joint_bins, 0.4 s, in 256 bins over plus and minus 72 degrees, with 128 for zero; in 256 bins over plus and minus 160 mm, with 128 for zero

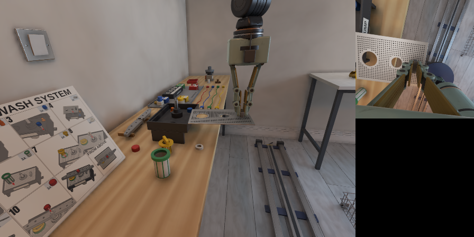R joints 43 18 134 3 28 37, 399 -336 930, 0 2 -100, -99 -13 -1, 11. Torso joints 35. Base. Camera 426 307 1162, 31 -87 -39, -95 -30 -7

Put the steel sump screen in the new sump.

135 137 128 127 119 132 0 128 128 128 128
